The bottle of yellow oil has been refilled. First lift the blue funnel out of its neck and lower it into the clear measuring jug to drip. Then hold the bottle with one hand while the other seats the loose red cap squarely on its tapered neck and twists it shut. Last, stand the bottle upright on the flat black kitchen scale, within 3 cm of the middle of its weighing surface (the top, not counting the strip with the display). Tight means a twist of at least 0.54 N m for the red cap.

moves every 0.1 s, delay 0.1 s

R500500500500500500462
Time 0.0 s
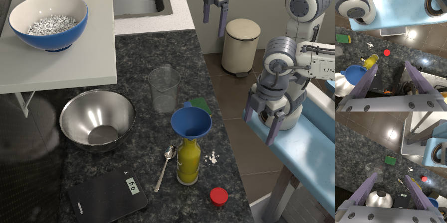C548 R539683509500600500547500412080e589625456 L558687399500600500547500412080e627625374

R499500497500499500500
R498500493500496500500
R495501485500492500500
R491502476500487500500
R488502468500482500500
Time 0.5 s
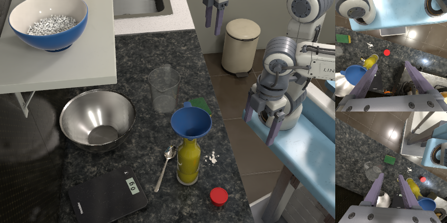C548 R538683505500600500552500415042e590625455 L558687399500600500547500412080e627625374

R486502462500479500500
R485503458500477500500
R485503457500477500500
R485503457499477500500
R485502457499477500500
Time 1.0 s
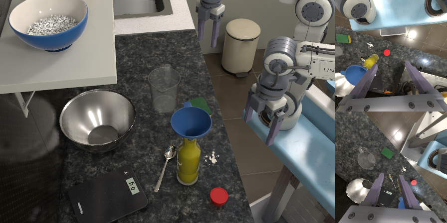C548 R531684489501600501576500435042e594624451 L558687399500600500547500412080e627625374

R484503457499476500500
R484503457499476501500
R484503457499477501500
R485502457499477500500
R485503457500477500500
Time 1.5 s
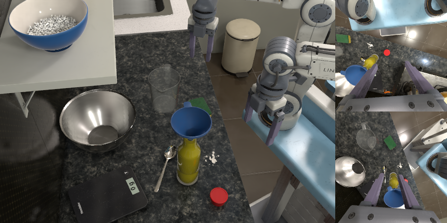C548 R524686471500600500594500465042e595625451 L558687399500600500547500412080e627625374

R484503457500477500500
R484507458500477501500
R485512459499477500500
R487523464499480500500
R489533471499484500500
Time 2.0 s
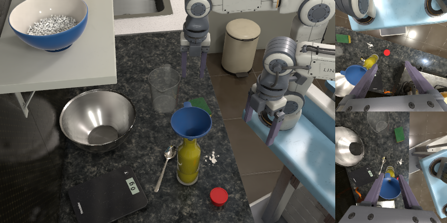C548 R518689453500600501600500499042e592624452 L558687399500600500547500412080e627625374

R493536480499489500500
R496531489
R499520495
R500510499
hold
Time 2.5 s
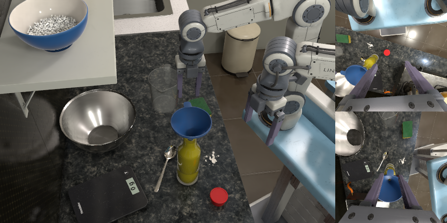C548 R515701446500600500599500511042e587625451 L558687399500600500547500412080e627625374

hold
hold
R500505500
R500512500
R499521500
R499527500
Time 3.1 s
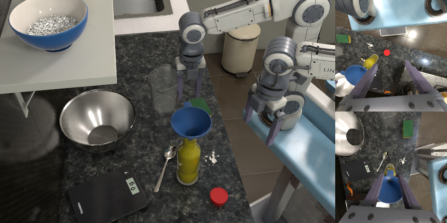C548 R515703446500600500599500511042e587625451 L558687399500600500547500412080e627625374

R499526499
R499521499
R500512499
R500505500
hold
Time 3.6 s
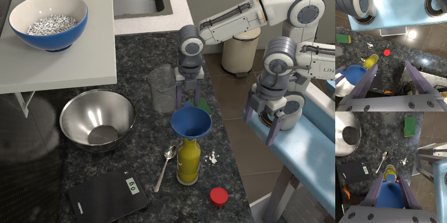C548 R515713446500600500599500511042e584625451 L558687399500600500547500412080e627625374

R500500500500500500494
hold
R500500500500500500494
hold
R500500500500500500494
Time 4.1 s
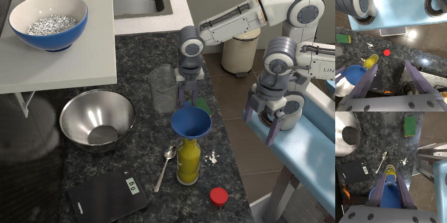C548 R515713446500600500599500511030e584625451 L558687399500600500547500412080e627625374

hold
R500500500500500500494
hold
hold
hold
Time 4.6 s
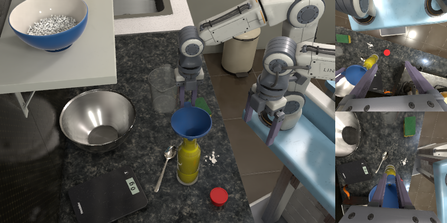C548 R515713446500600500599500511024e584625451 L558687399500600500547500412080e627625374

R500493500
R500485500
R500470500
R500457500
R500446501
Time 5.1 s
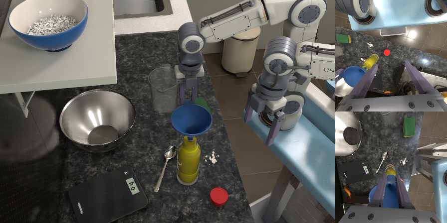C548 R515709446500600500599500511024e585625451 L558687399500600500547500412080e627625374

R500443504500502500500
R500455515500508500500
R501473527500515500500
R501492538500520500500
R500503542501522500500 L500501500
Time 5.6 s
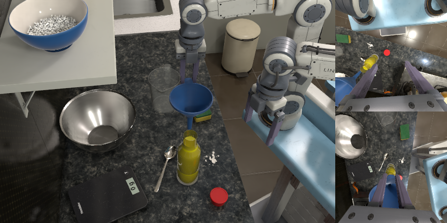C548 R515689450500600500600500504024e588625452 L558687399500600500547500412080e627625374

R500508544501523500500 L499505500500498500500
R500510544501523499500 L497512501500495500500
R500510544500524500500 L494524502500490500500
R500510544500524500500 L492536503500485500500
R500510543500524500500 L489546503500481500500
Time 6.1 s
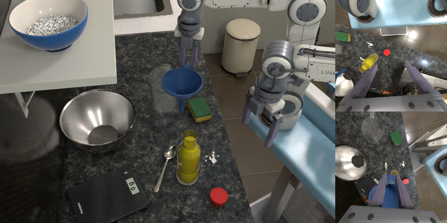C548 R515691468500600500595500470024e587625453 L557691399500600500552500414080e626625374

R500510543501523500500 L488551504500478500500
R500510544501523500500 L487554504500477500500
R500510544501523500500 L487555504500477500500
R501510544500523500500 L487555504500477501500
R500510543500523500500 L487555504500477501500
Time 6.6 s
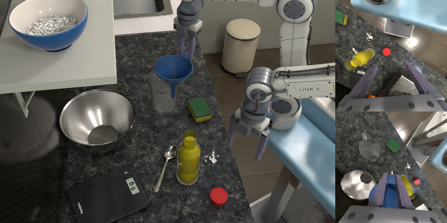C548 R515696487500600500579500439024e582625457 L552712401501600500575500434080e618627377

R500510544500523500500 L487556504500477501500
R500510544501524500500 L488557504500477500500
R500511544501524500500 L488559504500478500500
R500512543501523500500 L489561504500480500500
R500517543500523500500 L491561503500484501500
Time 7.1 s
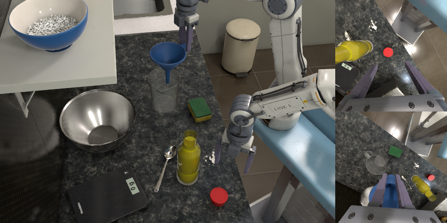C548 R515700506500600500554500416024e575627464 L547737402500600500593500463080e604632382

R500525541500522500500 L493561502500487501500
R501535534500519500500 L495558502500491501500
R500541526501514500500 L496554501500494500500
R500538516500508500500 L498542501500496500500
R500528508 L499529500
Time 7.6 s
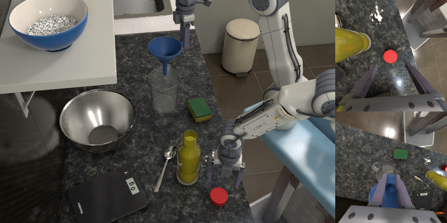C548 R515712522500600500526500404024e568631474 L544762403500600500598500482080e588643388

R500515503 L500515500
R501507500
L500502500
hold
R500499500
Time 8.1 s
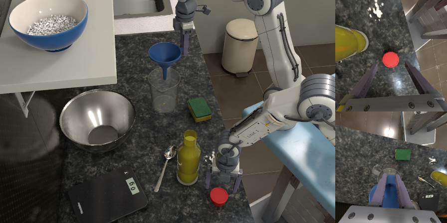C548 R515719524500600499523499403024e567633476 L543770403500600500599500484080e584647389

hold
hold
hold
hold
hold
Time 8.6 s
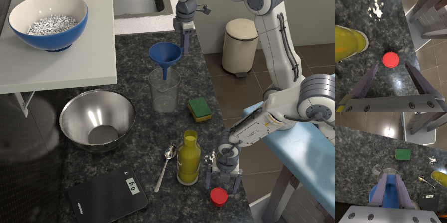C548 R515719524500600500523499403024e567633476 L543770403500600500599500484080e584647389

hold
hold
hold
hold
hold
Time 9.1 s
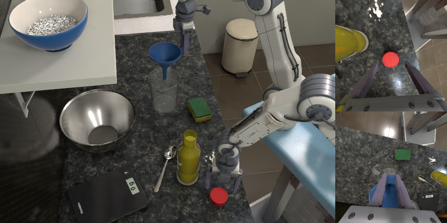C548 R515719524500600500523499403024e567633476 L543770403500600500599500484080e584647389

hold
hold
hold
hold
hold
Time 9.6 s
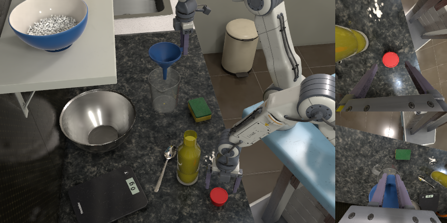C548 R515719524500600500523499403024e567633476 L543770403500600500599500484080e584647389

hold
hold
hold
hold
R500505500 L500502500
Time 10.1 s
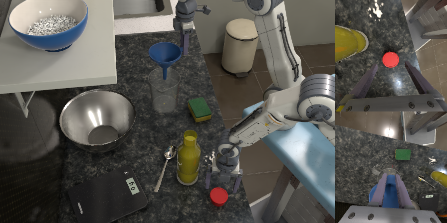C548 R515719524500600500523499403024e567633476 L543770403500600500599500484080e584647389

R499512500 L500506500
R499525500 L500512500
R499537500 L500518500
R499548500 L499522500
R499552500 L499524500
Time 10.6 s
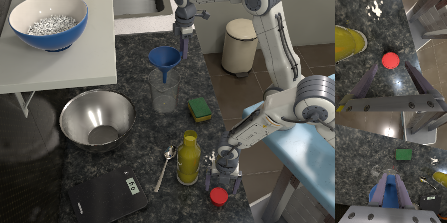C548 R515726524500600499523499403024e565634478 L543773403500600500599500484080e582649390

R499551500 L499524500
R499546500 L500523500
R499535500 L500518500
R499524500 L500512500
R500512500 L499506500
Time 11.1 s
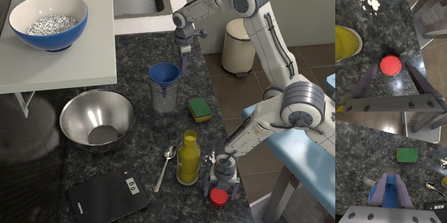C548 R515747524500600499523499403024e558640484 L543783403500600500599500484080e576655392

hold
hold
R500499500501501500512 L501500500500500500460
L501500500500500500460
R500499500500500500500 L501500500500500500460
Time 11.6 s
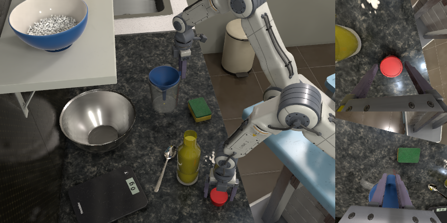C548 R515750524500600500523500403035e557641485 L543785404500600500599500484063e576656392

R500500500 L500500500500500500490
L500500500500500500490
L500500500500500500490
hold
hold
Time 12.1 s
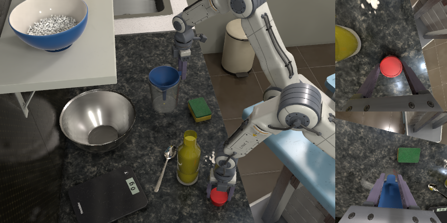C548 R514750524500600500523500403036e557641485 L543785404500600500599500484060e576656392

hold
hold
R500494500 L500498500
R500486500 L500495500500499500500
R500471499500501500500 L500491500500498500500
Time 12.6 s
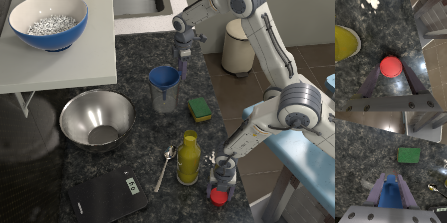C548 R514750524500600500523500403036e557640485 L543785404500600500599500484060e576656392

R501461498500503499540 L500487500500497500500
R503462492501508497540 L500481500500495500500
R505472486501513494530 L500476500500494500500
R506486481501518491500 L500471500500492500500
R506494480501520490500 L500467500500492500500
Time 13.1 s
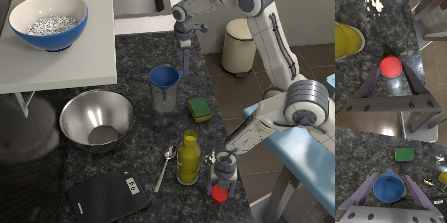C548 R515736522503600500516500401080e561636479 L543779404500600500599500489060e579652391

R507499479500521490500 L500465500500491500500
R507500478500521491500 L501464499500491500500
R507501477499521491500 L501464499500491500500
R506501477498521490500 L500463500500491500500
R506501477497521490500 L500463500500491500500
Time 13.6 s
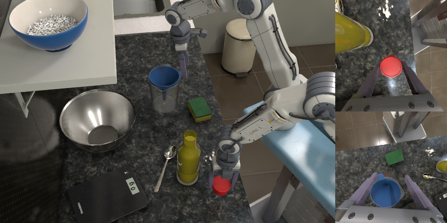C548 R518735513517599498485500401080e559636476 L543764403500600500600500502060e587644388

R506500477497521491500 L500463500500490500500
R506500476497521491500 L500464500500490500500
R506500476496521492500 L500464500500490500500
R505500476495521492500 L500464500500491499500
R505500476495521492500 L500464500500491499500
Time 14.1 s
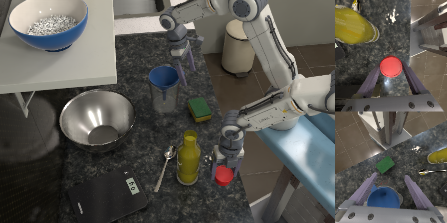C548 R520735503528595487456500410080e556638476 L543748403499600500599501516060e596637385

R505499476494520492500 L500463500500491500500
R505500476494520492500 L500464500500491500500
R505500476493521493500 L500464501500491500500
R504500475493521493500 L499465502500490500500
R503500475492521494500 L496466504500489500500
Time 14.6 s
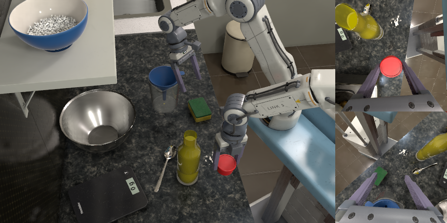C548 R522735492532590470431500428080e554639477 L543733403500600500596500529060e603633382

R503499475492521494500 L494468506500489500500
R503499476492521495500 L491473508500489500500
R503499476492521495500 L489478510500489500500
R503499476492521496500 L487483512500489500500
R502499476491521496500 L485487513500489500500
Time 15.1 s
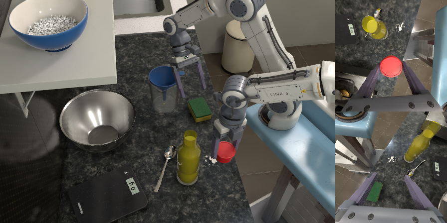C548 R524735482526583451412500453080e555639479 L540720406500600500590500544060e605632382

R502499476491521497500 L484490514500489500500
R501499476491521498500 L483493515500490500500
R501499476491521498500 L482496517500490500500
R501499477490521499500 L481499518500491500500
R500501476489520499500 L480501518500491500500
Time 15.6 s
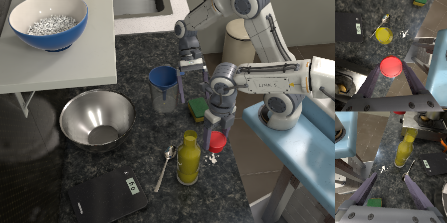C548 R524735471512574434402500482080e559637479 L533716412500600500582500558060e600635386

R499502474488520500500 L480502518500491500500
R498506471487518500500 L480501518500490500500
R497511468485516501500 L480502518500490500500
R496517465483513502500 L481502518500491500500
R494521462482511503500 L481502517501492501500
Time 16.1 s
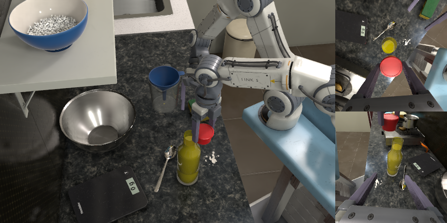C548 R524736460492561421401500511080e560637482 L525716420500600499573500569060e591642391

R493524462482508503500 L483501515501492501500
R493524464483505503500 L486501513500493500500
R495521472486502503500 L490501510500495500500
R496515481490501502500 L493501507500497500500
R498508489
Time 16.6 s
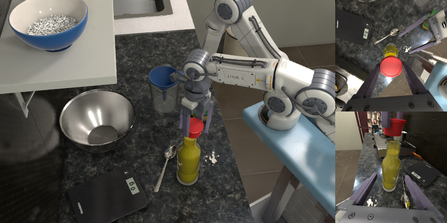C548 R521746444480539410402500522080e547650490 L518717426500600500565500576060e584649395

hold
R500501499
hold
hold
hold
